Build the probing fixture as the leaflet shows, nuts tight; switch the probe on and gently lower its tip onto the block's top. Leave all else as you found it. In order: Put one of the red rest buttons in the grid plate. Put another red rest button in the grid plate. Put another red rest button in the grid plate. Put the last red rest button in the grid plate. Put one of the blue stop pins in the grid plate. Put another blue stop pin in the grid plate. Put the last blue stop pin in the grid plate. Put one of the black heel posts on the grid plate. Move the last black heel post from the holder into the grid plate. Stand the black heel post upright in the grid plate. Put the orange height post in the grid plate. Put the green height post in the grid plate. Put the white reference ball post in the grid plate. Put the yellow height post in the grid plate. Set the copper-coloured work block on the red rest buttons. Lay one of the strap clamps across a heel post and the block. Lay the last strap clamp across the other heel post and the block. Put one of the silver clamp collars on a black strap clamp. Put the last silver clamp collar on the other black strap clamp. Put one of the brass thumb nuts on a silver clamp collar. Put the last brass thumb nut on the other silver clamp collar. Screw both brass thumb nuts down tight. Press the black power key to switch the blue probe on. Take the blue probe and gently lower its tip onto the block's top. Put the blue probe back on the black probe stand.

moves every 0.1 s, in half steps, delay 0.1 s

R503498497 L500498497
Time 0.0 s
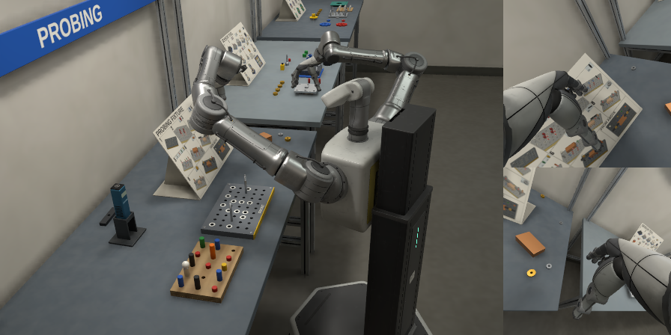C529 R550698780500600500419500558104t509490633i525612635m507613635r489613631e656672751 L455693717500600500581500442104t509510633i525388635m506387635r489387631e460656617

R503492497 L501492496
R501480496e500474497 L501480496e500484503
R501464496e499460499 L501464496e499468504
R503452497e498446496 L501452496e500458506
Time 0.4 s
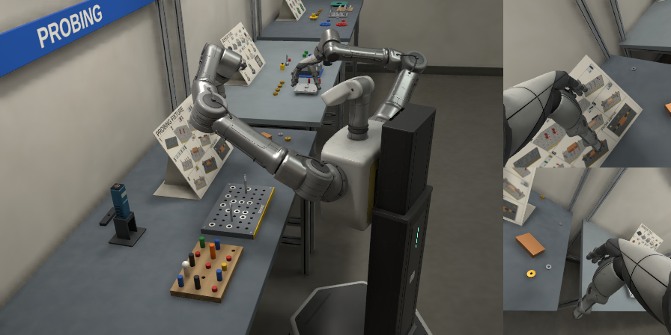C529 R550693780500600500419500558104t509490633i525612635m507613635r489613631e656668751 L455689717500600500581500442104t509510633i525388635m506387635r489387631e460652617

R503446497e498438490 L500446497e503456506
R501448496e500442492 L500450497e503458506
R501458496e498452496 L500458497e500462506
R503458497e500452497 L501460499e499464504
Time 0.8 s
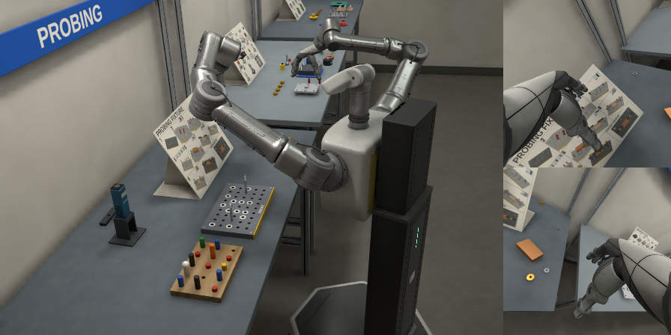C529 R550683780500600500419500558104t509490633i525612635m507613635r489613631e656657750 L455678717500600500581500442104t509510633i525388635m506387635r489387631e461642617

R503462497e500456500 L501462499e499462504
R501474496e500472503 L501476496e497470503
hold
hold
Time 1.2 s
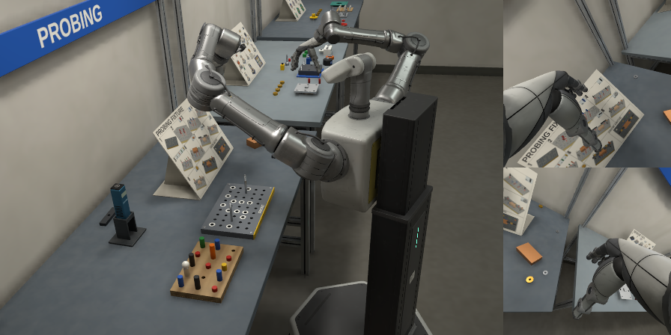C529 R551678780500600500419500558104t509490633i525612635m507613635r489613631e656652751 L455673717500600500581500442104t509510633i525388635m506387635r489387631e460636617

hold
hold
hold
L501496496 B498499500
B492494500
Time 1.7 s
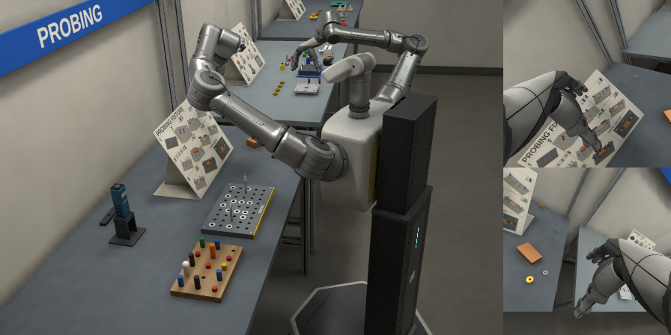C529 R550678780500600500419500558104t509490633i525612635m507613635r489613631e656652751 L455673717500600500581500442104t509510633i525388635m506387635r489387631e461636617

B483487500
B473480501
B464473501
B457468501
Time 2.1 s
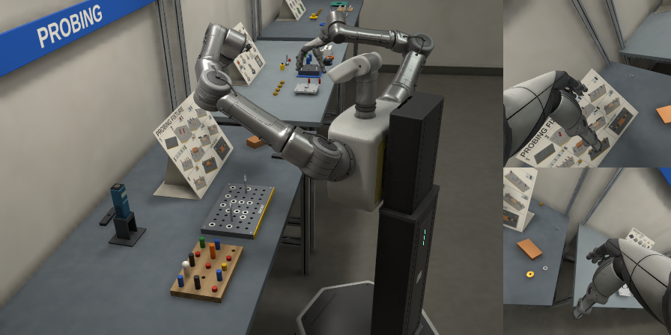C529 R561678780500600500419500558104t509490633i525612635m507613635r489613631e670653752 L465673717500600500581500442104t509510633i525388635m506387635r489387631e475636617

B452465501
B450463501
B450462501
B453464500
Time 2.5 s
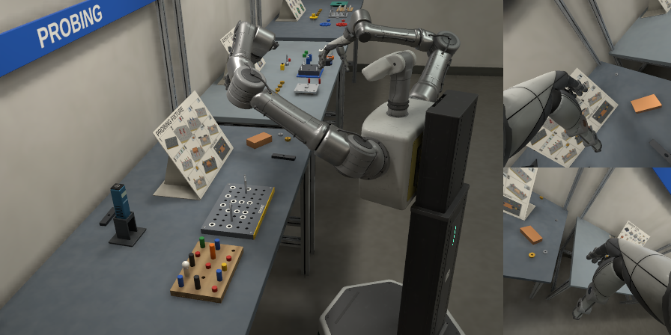C529 R587678781500600500418500558104t509490633i525612635m507613635r489613631e696652752 L492673717500600500582500442104t509510633i525388635m506387635r489387631e501636617

B457468500
B464473501
B472479501
B482487500
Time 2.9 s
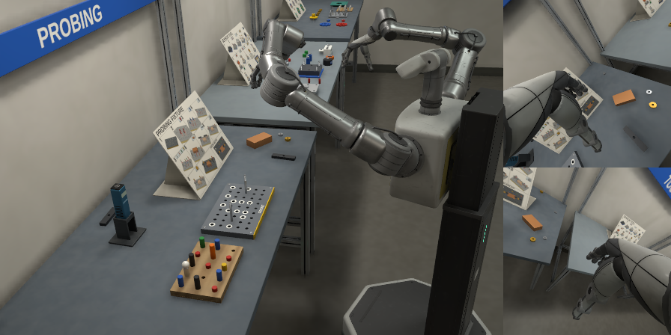C529 R610678781500600500418500558104t509490633i525612635m507613635r489613631e716651752 L514673718500600500582500442104t509510633i525388635m506387635r489387631e521636617

R497498497 B492494500
hold
hold
hold
